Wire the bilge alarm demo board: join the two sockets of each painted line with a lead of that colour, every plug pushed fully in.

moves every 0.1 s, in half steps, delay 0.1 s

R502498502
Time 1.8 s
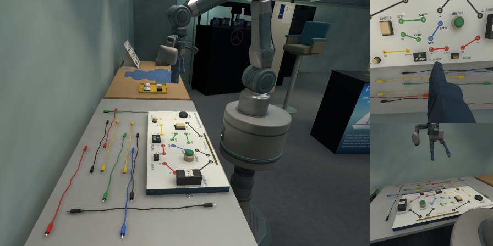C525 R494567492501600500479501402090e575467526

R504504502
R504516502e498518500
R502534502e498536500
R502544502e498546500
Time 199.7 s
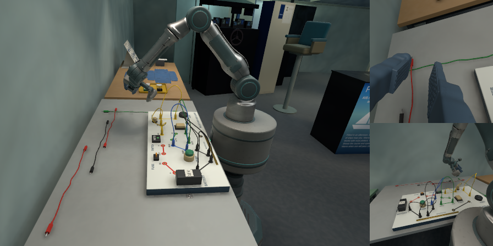C525 R429610577475560576589546493030e514505535

R415514587530476478500
R417528581530476476500
R423546575530476474500
R437572563528478470500
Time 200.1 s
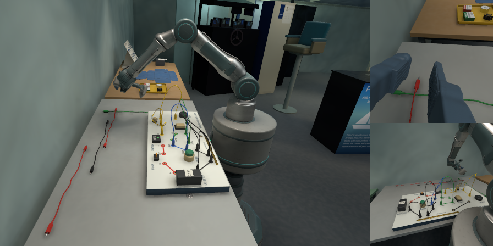C525 R411614596472548583595527516030e501519542

R451590549526478468500
R466600534524478468500
R478598522520480470500
R486582512514486480500
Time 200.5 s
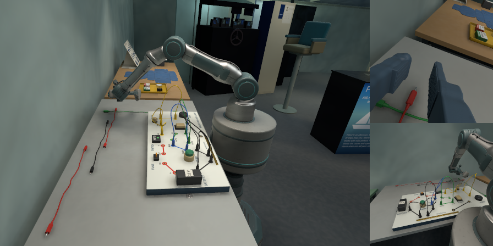C525 R400632607469540587594499534030e490540547

R492562506506494490500
R498534502
hold
hold
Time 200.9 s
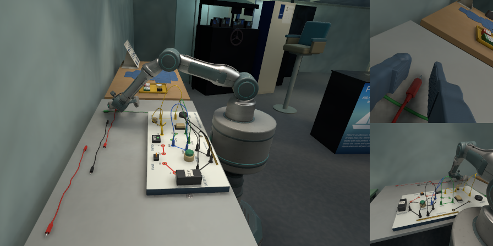C525 R398646609469537587592487538030e485553548

hold
R500506494500498500493
R498512492
R498514494500498500500
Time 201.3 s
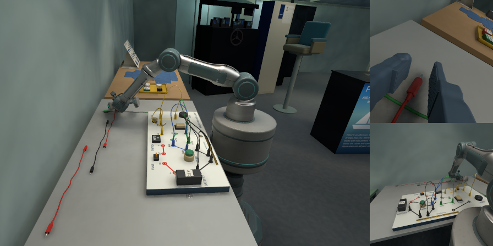C525 R398646609468538587591488539030e485553548

R500512498
R502510500
R502506500
R502504500
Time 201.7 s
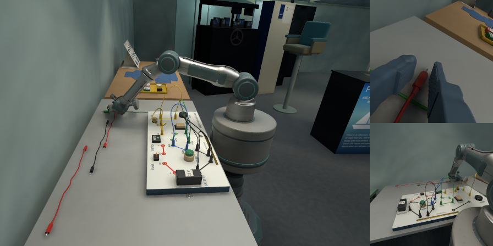C525 R397650608467538587591487540023e485556547

R502502500
R502502500
R502500500500500502495
R502502500
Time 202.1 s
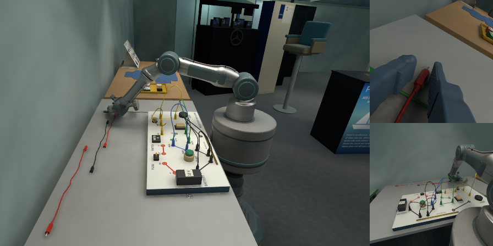C525 R397651608467537587591488540023e484557547

R500504500500500500490
hold
R502502500
hold
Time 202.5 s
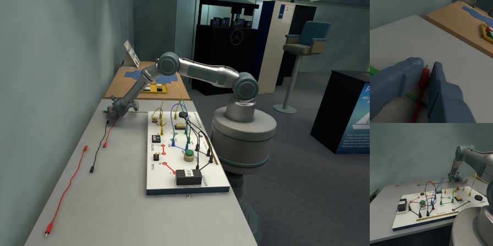C525 R397651608467537587591488540013e484558547

R502502500498500500495
hold
hold
R502502500500498498500
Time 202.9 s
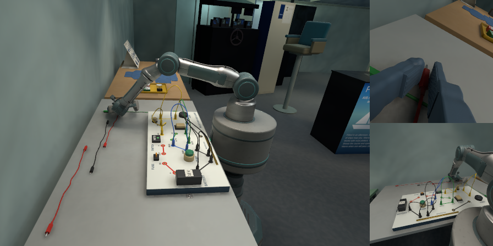C525 R397651608467537587591489539012e484558547

hold
hold
R506468496496502502500
R508432490494504504500
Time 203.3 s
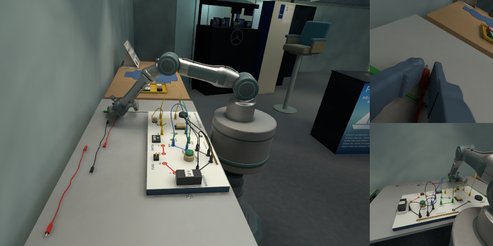C525 R397651608467538587591488540012e484558547

R516396480488508504500
R526388470482510504500
R535390454476510502500
R543404441474508500500
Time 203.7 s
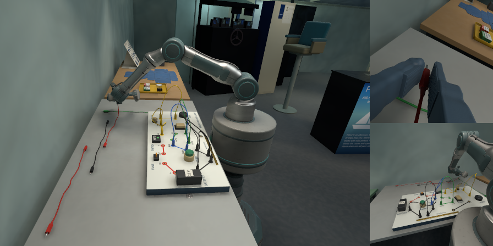C525 R400630602470545584593495536012e490540545

R553424421472506496500
R563446409472504494500
R569468399470502492500
R573486393468500488500
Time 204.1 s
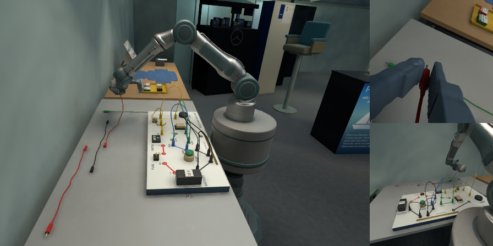C525 R411616585474561574594499534012e502518540

R573498391466500488500
R573504391464502488500
R573504391464500488500
R573504389464500488500
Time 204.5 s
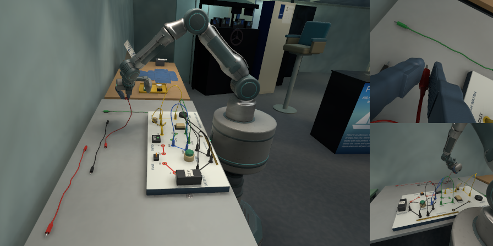C525 R426616561479579558594500534012e513506534

R573504389462500490500
R573502389462500490500
R573500389462500490500
R573502387462500490500
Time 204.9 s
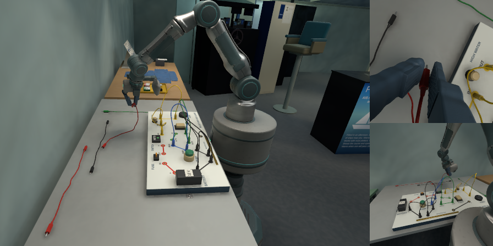C525 R441616538485592536594503534012e523498530

R573502389464500490500
R573500389464500490500
R575500389464500490500
R575498389466500492500
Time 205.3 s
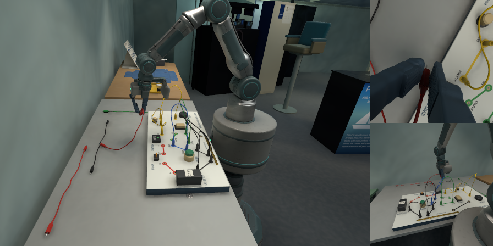C525 R456617514491599512595505532012e532492527

R573498389468500492500
R573496389468500492500
R573492389468498492500
R573488389470496494500
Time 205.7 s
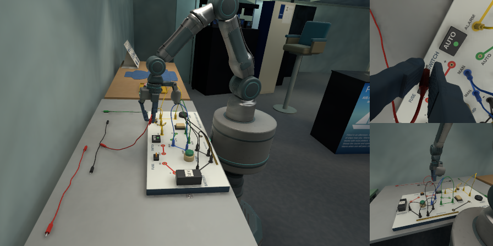C525 R471616490495599490595507530012e539489524

R573486391472496494500
R573486391474496494500
R573492391476494494500
R573502393478494494500
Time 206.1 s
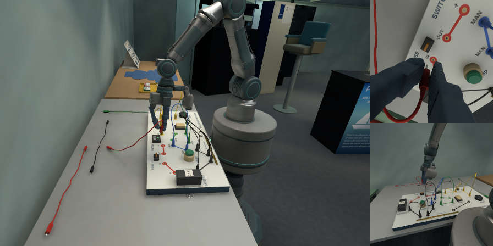C525 R486614467499596472594510531012e546487520

R571526399484494490500
R563550411488494486500
R547578433494498482500
R530594458500500482500
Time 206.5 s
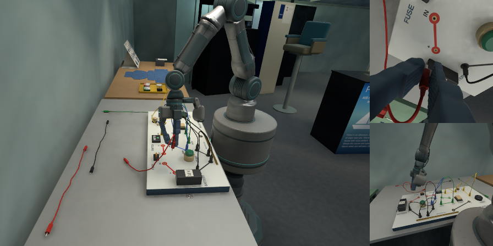C525 R499622446508593464594506534012e545489512

R518588482504500486500
R510568496506500490500
R506540502
R502516502
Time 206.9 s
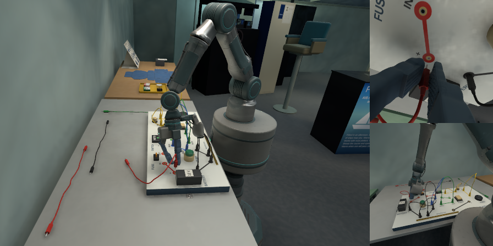C525 R502639443517593467594495534012e535500500

R502502502500500500500
hold
hold
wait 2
R504502500
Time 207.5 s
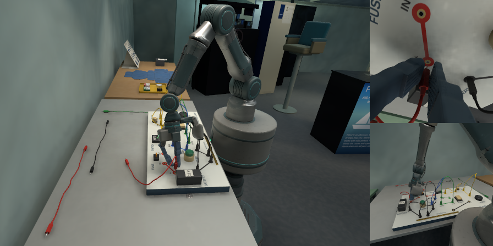C525 R502640443517593467594495534012e533501499

R504506500
R502506500
R502504502
R502502502
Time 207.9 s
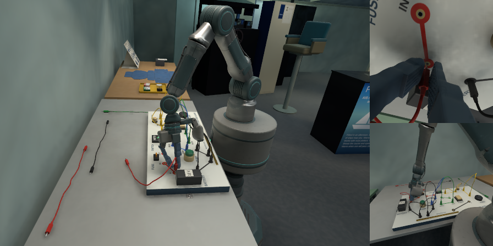C525 R502642442517593467594495534012e532502498

R502502502
hold
hold
hold
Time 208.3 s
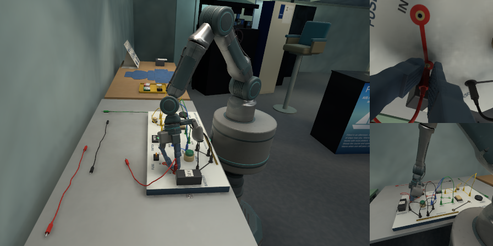C525 R502643443517593467594495534012e532503498

R502504502
R502510502
hold
R504502502502500500510
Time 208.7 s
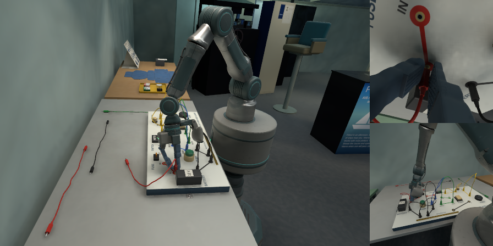C525 R502643443517593467594495534012e531503498

R504500502502500500506
hold
hold
R504496500
R506480496504500504500
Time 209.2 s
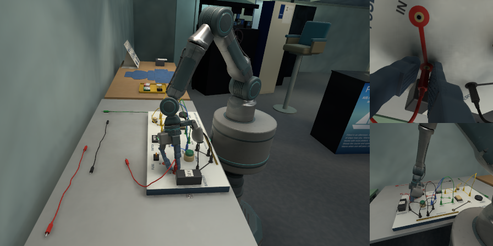C525 R502644443517593467594495534018e531503497

R508462492508500508500
R510456490510500510500
R506462492510500510500
R498480494508500508500
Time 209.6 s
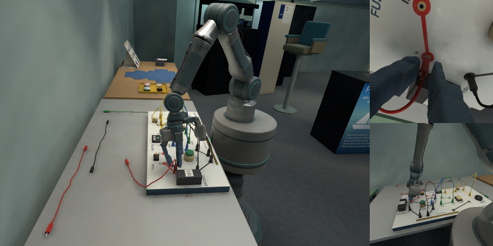C525 R504638441513595472594497534018e537500498

R494494498506500504500
R496500500
R500498500
hold
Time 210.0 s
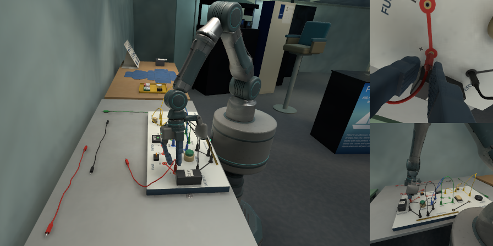C525 R502636440509597476594499533018e539499497

R502498502500500502482
hold
R502498500500500500500
hold
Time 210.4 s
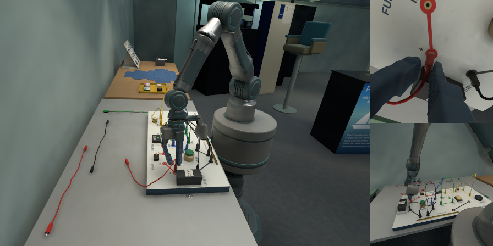C525 R502636440509597476594500533010e539499497

hold
hold
R502500502
R502508502
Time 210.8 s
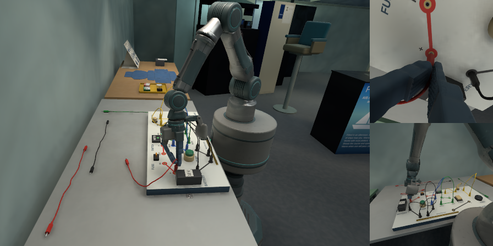C525 R503636440509597477594499533002e539499497

R502514502
R500518500
R502520500
R502522500
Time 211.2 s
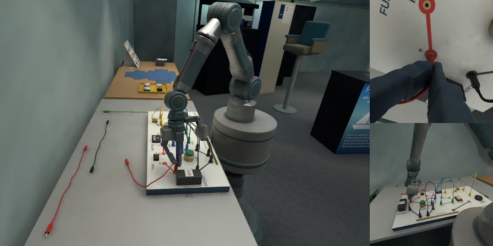C525 R502637440509597476594499533002e538499497

R502524500
R502522500
R504520500
hold
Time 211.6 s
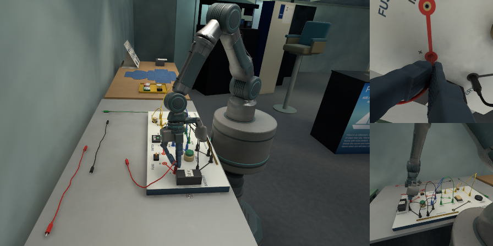C525 R502638440509597476594499533002e538500496

hold
R504510500
R504504502500500500518
R504502502
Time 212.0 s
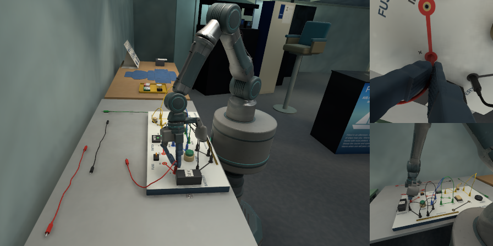C525 R502638440509597476594499533002e538500496

hold
hold
R504498504
R502476514
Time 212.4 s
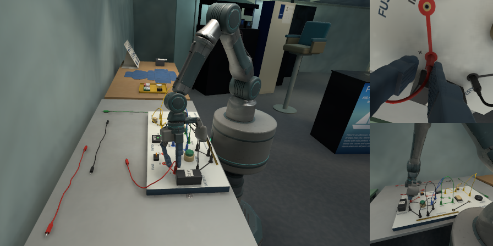C525 R502638440509597476594499533020e538500496

R498448526
R496416536
R492398536504498502535
R472404532520494508500
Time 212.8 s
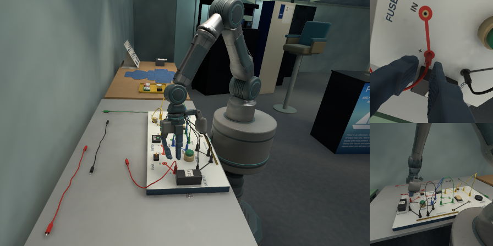C525 R501629445509597476594499533020e542494503

R446426527538492514500
R422470529548490519500
R408504533554488523500
R404516535556488525500
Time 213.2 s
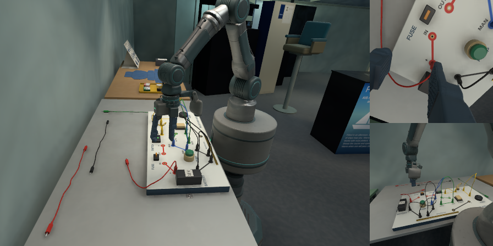C525 R491614451501600498592499539055e545492505

R406510535556488525500
R412512535556486525500
R414518533556486525475
R420534529556486527500
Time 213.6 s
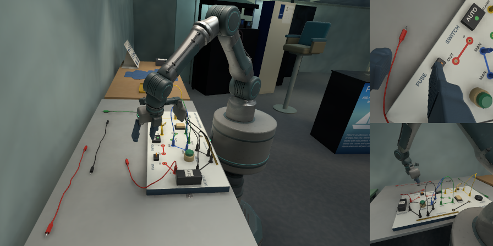C525 R471617459485592536588496547055e536504492

R426548525556486527500
R438564521556486525500
R448574519552486523500
R462578516546486521500
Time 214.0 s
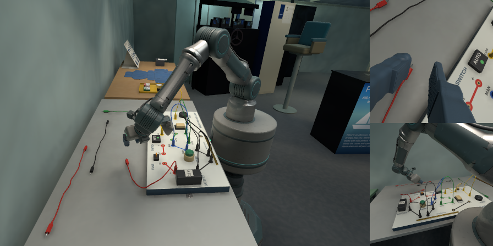C525 R455627464466567566585491552030e527524477

R472574512538488518500
R484562506522494512500
R494548504508498504500
R500526504
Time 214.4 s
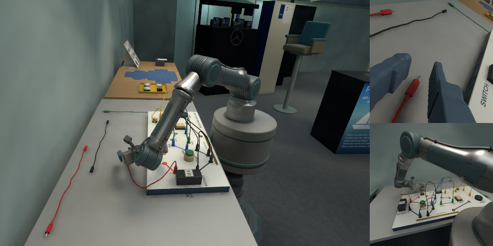C525 R448642466455543578582486555030e521547468

R502508502500498500500
hold
hold
R502504500500500500493
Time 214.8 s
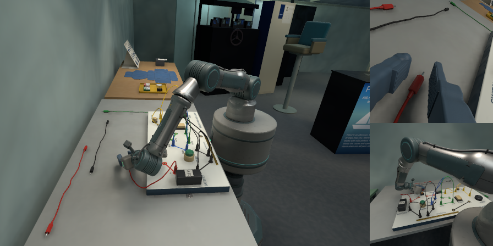C525 R447646467454543578582485556030e521550467

R500512498
R500514500
R502512500500500502500
R502508502
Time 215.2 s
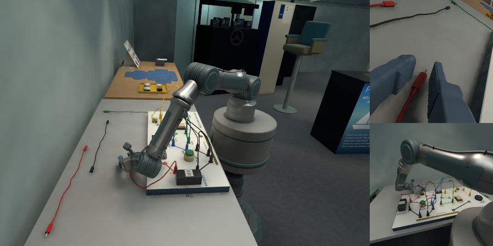C525 R447648466455542578582485555023e520552467

R502504502
R502502502
R502504502
hold
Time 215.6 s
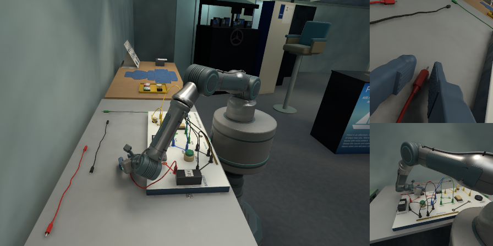C525 R447650466454542578582486555023e520554466

R502500500500500500494
R502502500
R500504500500500500490
hold
